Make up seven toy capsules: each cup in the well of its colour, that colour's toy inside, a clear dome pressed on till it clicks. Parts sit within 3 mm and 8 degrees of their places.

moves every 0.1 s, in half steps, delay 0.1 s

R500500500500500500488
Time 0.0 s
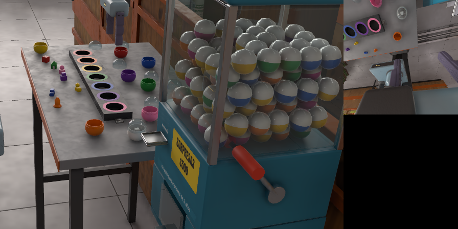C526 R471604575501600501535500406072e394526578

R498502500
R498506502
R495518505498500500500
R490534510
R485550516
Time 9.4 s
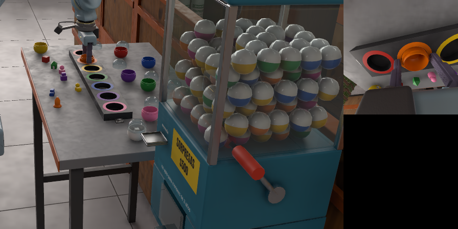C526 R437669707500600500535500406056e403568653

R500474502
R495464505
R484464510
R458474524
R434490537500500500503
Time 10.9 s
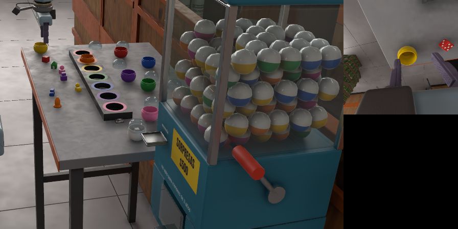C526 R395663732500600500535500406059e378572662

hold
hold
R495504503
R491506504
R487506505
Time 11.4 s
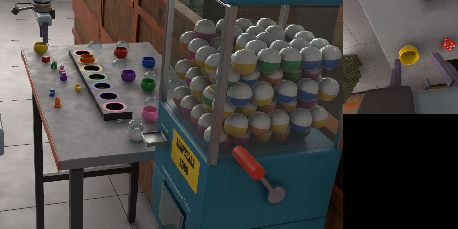C526 R394663732500600500535500406059e377573663

R489506507
R489514507
R489522507
R493526504
R498524500
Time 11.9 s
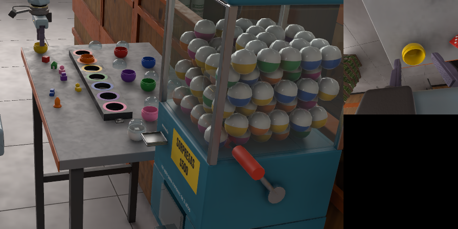C526 R391667734500600500535500406059e376575664

R501518496
R503512493e494502501
R503506493
hold
hold
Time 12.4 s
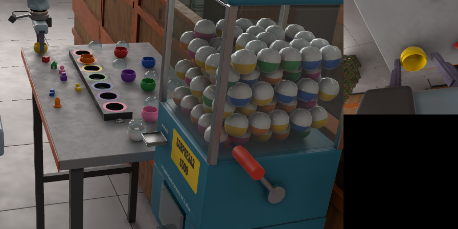C526 R391671733500600500535500406059e375577665

R500500500500500500487
hold
hold
hold
hold
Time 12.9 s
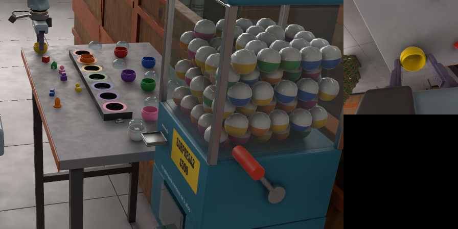C526 R391671733500600500535500406048e375577665

R500500500500500500497
hold
hold
R505490497
R514474489
R535452472
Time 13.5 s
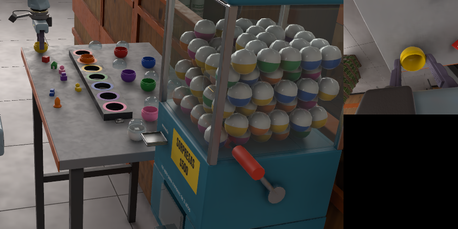C526 R393668732500600500535500406048e376575664

R554436455
R571446441
R577472434
R584490428
R583496430
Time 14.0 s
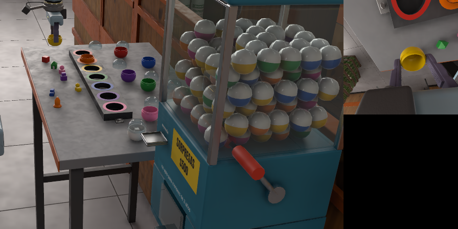C526 R412657716500600500535500406048e385561653

R585498430
R583500430
R584500428
R579500433
R574508436
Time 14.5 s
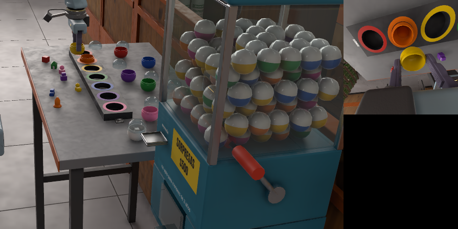C526 R434657697500600500535500406048e398555644

R562516447
R540520467
R519520484
R507514494
hold
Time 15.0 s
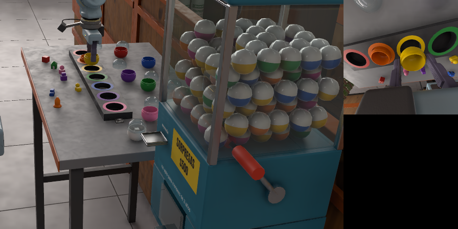C526 R444662689500600500535500406048e405556641

R500500500
hold
R500502500
R500512500
R502524500
R502528500
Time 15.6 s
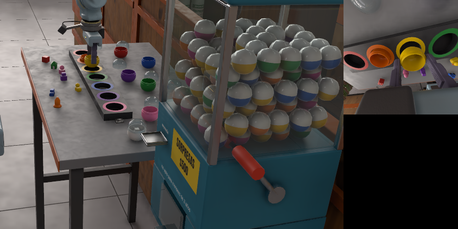C526 R444664688500600500535500406048e406557642

R500526500
R498520500
R500514502500500500508
R500506502
hold
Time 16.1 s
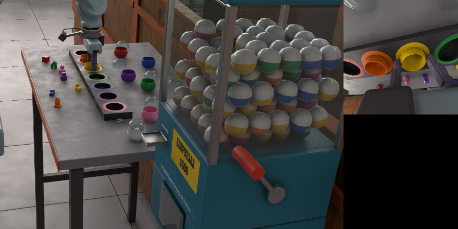C526 R444669689500600500535500406056e407561644

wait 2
R498500502
R497500505
hold
R500500502
hold
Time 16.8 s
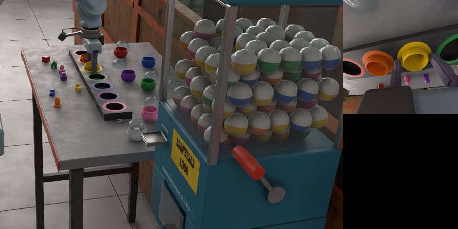C526 R444669689500600500535500406056e407561644

hold
R500488500
R500474500
R506470499
R516474497
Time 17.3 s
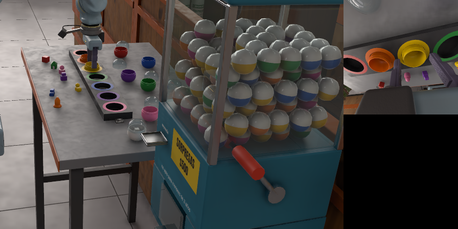C526 R444666689500600500535500406056e406559644

R541484491
R566494485500500500504
R588502480
R596502479
R589500478
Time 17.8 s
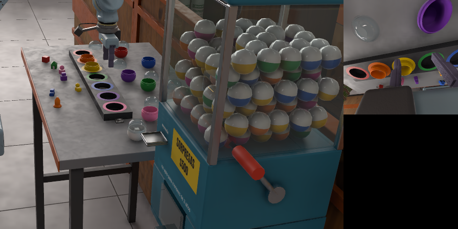C526 R460663686500600500535500406060e413561641

R580500480
R553500488
R525500494
R508500498
hold
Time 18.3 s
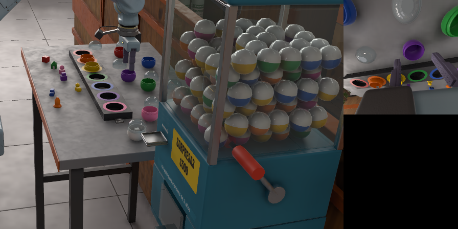C526 R475663682500600500535500406060e423566638

hold
hold
R500514500
R500526500
R500532500
R500526500
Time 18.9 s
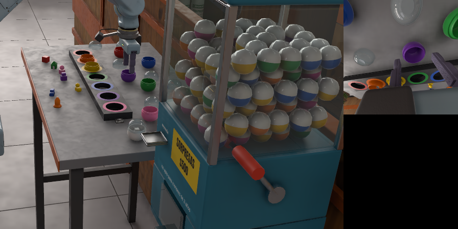C526 R475667682500600500535500406060e425569639

R501520496
R503514493
R501506496
hold
hold
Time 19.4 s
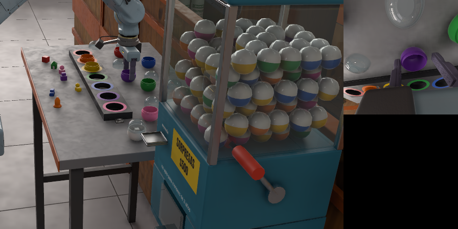C526 R475671681500600500535500406060e426570639

R500500500500500500486
hold
hold
hold
hold
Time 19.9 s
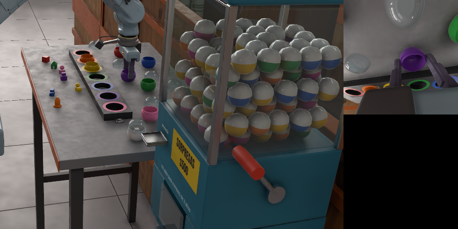C526 R475671681500600500535500406048e426570639

hold
R499488496
R497474488
R492452465
R484438438
R478446409
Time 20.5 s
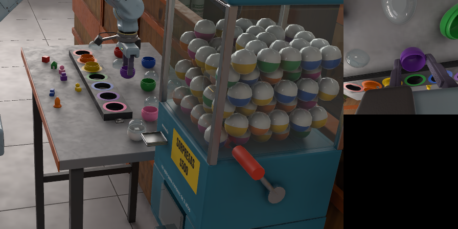C526 R474663676500600500535500406048e422561633

R473470389
R471488379
R469496380
R473506395
R476516409
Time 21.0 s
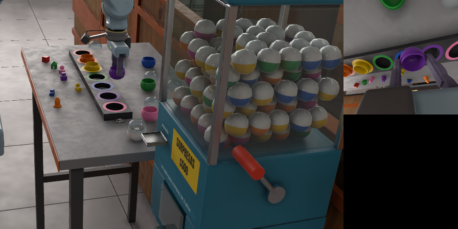C526 R468657649500600500535500406048e419548619

R485520440
R493522469
R498514490
hold
hold
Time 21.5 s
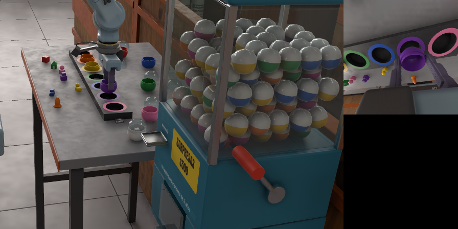C526 R464662635500600500535500406048e420545613

hold
R502512500
R502524500
R502530500
R500526500
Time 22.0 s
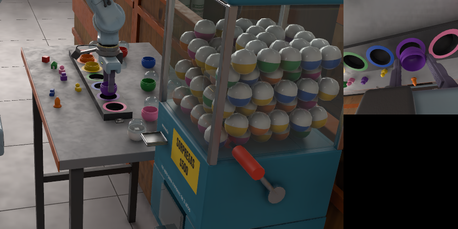C526 R464665635500600500535500406048e422548614

R498520500
R498514502500500500508
hold
hold
R500500500
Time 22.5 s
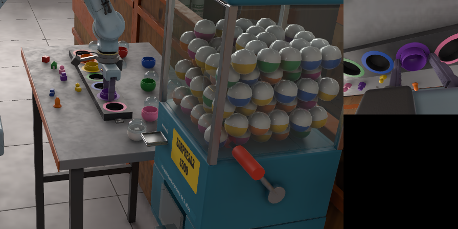C526 R464669635500600500535500406056e424550615

hold
R498500502
R499498504
R499498504
hold
hold
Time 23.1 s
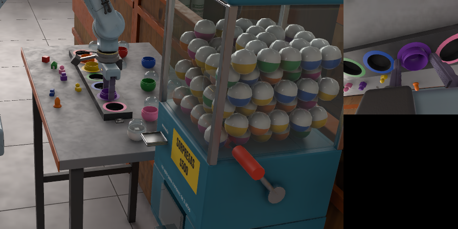C526 R464669636500600500535500406056e424550616

hold
R500490500
R502476500
R513458493500504500500
R527452482500508500500
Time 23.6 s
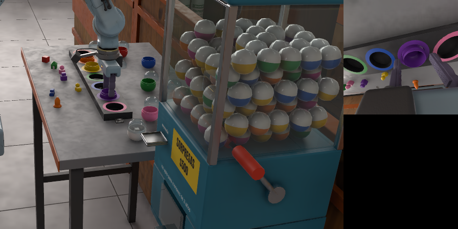C526 R465664635500600500534500406056e421547614

R553468464500514500500
R579488450500520502504
R597502438500526502500
R600508435500524500500
R593512440500520498500
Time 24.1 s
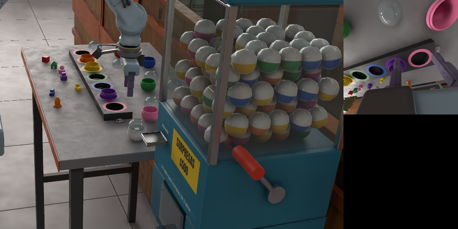C526 R486660621499600500516500401060e431551607

R579514450500514500500
R552510466
R527506482
R509502494500500498500
hold
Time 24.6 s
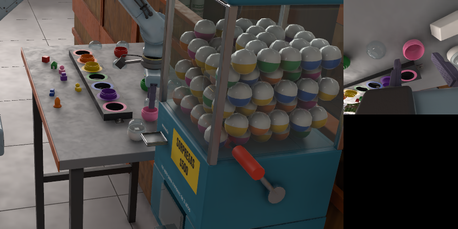C526 R498662614499600500510500400060e438557603

hold
hold
R498510500
R498520500
R500526500
R500524500
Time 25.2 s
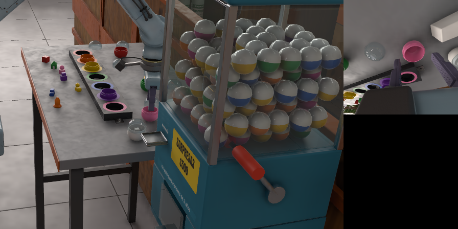C526 R498665613500600500509500400060e440558603

R498522500
R500518500
R501512496
R501508494
hold
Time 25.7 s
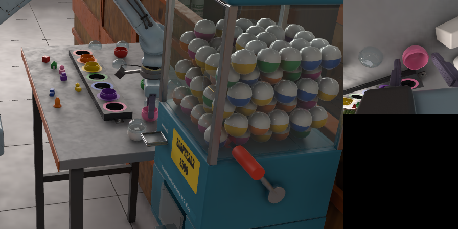C526 R498670613500600500509500400060e442561603

R500502500
R500500500500500500486
hold
hold
hold
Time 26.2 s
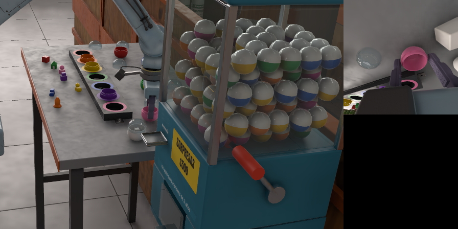C526 R498671612500600500509500400049e442561603

hold
hold
R498490500
R492476502
R474454504e464464504
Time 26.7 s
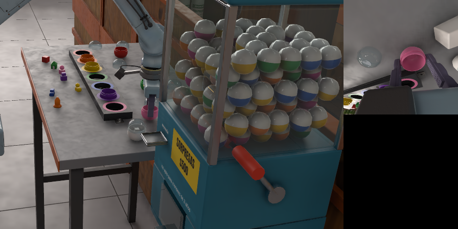C526 R497668613500600500509500400048e441559603

R453442508
R429456514
R415478515
R417500514
R429512514
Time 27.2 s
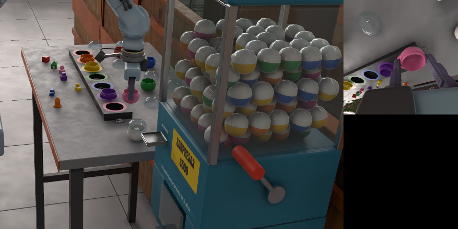C526 R479659616500600500509500400048e426547605

R455514510
R477510505
R492506500
hold
hold
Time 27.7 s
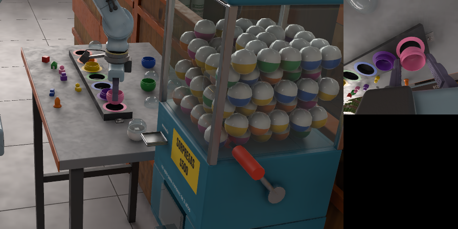C526 R472662617500600500509500400048e424546606

hold
R500512502
R500524502
R500530500
R500526498
R500520500
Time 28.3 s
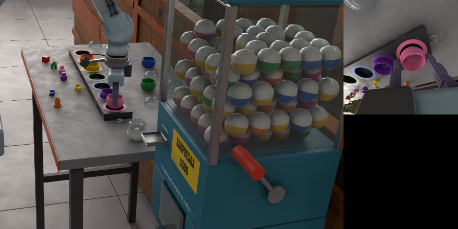C526 R472666617500600500509500400048e427548607

R500512502500500500508
R500506502
hold
hold
hold
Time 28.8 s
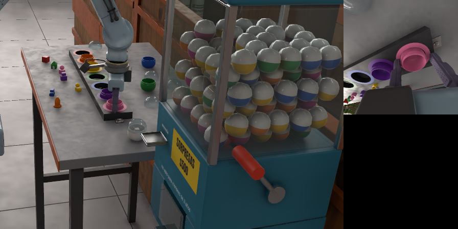C526 R472669617500600500509500400056e429550607

R499500504
R499500506
hold
hold
hold
R500488500
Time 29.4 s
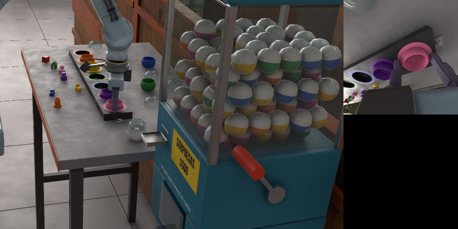C526 R472669618500600500509500400056e429550608

R500474500
R500464500
R500464502
R505478513
R515492530500500500503
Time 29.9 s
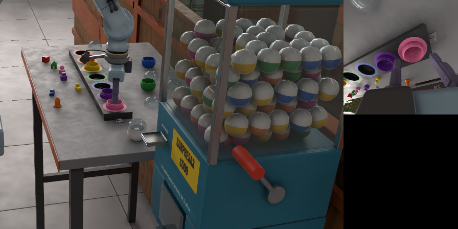C526 R472661619500600500509500400056e424546607

R527500557
R539500582
R544500599
R551500608
R553502611
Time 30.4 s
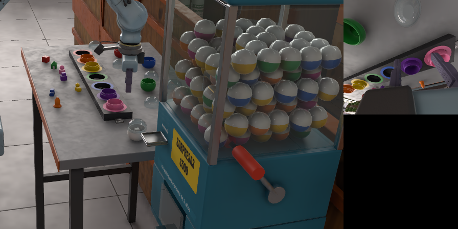C526 R483661642500600500509500400059e428555619

R551504610
R544504597
R539506582
R526508552
R514506528
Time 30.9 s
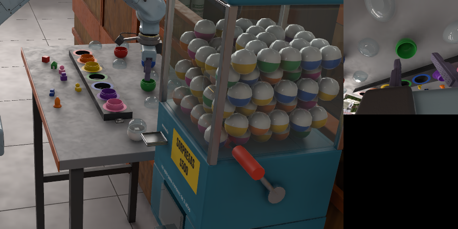C526 R494663665499600499510500400059e433569631

R504502509
hold
hold
R500500500
R500502500
R500512500
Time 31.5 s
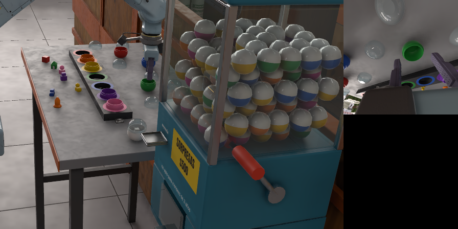C526 R494663666500600500510500400059e433570632

R498524500
R498530500
R500528500
R501520496
R501514494
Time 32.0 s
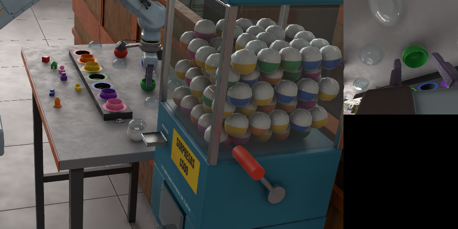C526 R494669666500600500510500400059e435573633

R501506494
R500502498
hold
R500500500500500500487
hold
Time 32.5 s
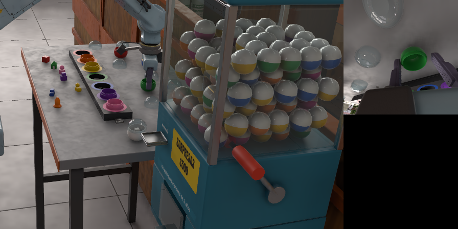C526 R494670665500600500510500400059e435574632

R500500500
hold
hold
hold
R494488501
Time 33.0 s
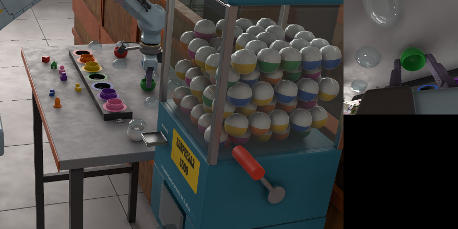C526 R494670665500600500509500400048e435574632

R484474502
R460454505
R436444508
R414456511
R403478513
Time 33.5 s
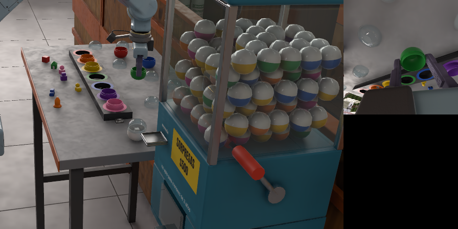C526 R481660667500600500509500400048e424561632

R401492514
R400498512
R408502512
R425506511
R452512507
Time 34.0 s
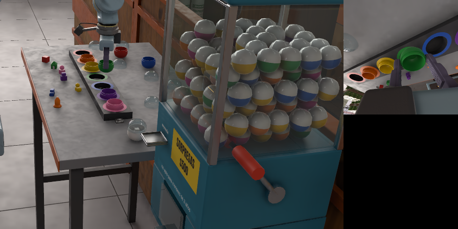C526 R456659671500600500509500400048e410552633

R474516502
R490512502
hold
R500500500
hold
R502502500
R502514500
